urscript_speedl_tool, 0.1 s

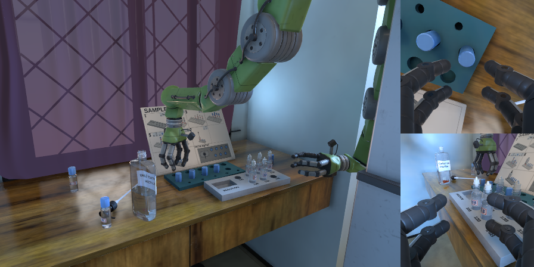R 366 356 937, -99 0 -10, -10 1 99, 46, tips 18 -31 146, 18 31 146, -18 31 146, -18 -31 147. L -92 377 980, 0 100 -1, -59 -1 -81, 38, tips 19 27 147, 18 -27 147, -18 -27 147, -18 27 147. Base. Camera 1206, 0 25 97, 100 -1 0

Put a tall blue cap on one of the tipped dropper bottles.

speedl(in_tool([0.000, 0.000, 0.000, 0.00, 0.00, 0.00]), a=5) # right
rq_move(163) # right
set_thumb([0.000, 0.000, 0.000]) # right
set_index([0.000, 0.000, 0.000]) # right
set_middle([0.000, 0.000, 0.000]) # right
set_ring([0.000, 0.000, 0.000]) # right
speedl(in_tool([0.000, 0.000, 0.009, 0.03, 0.03, -0.02]), a=5) # left
rq_move(177) # left
set_thumb([0.000, 0.000, 0.000]) # left
set_index([0.000, 0.000, 0.000]) # left
set_middle([0.000, 0.000, 0.000]) # left
set_ring([0.000, 0.000, 0.000]) # left
set_base([0.000, 0.000, 0.00])
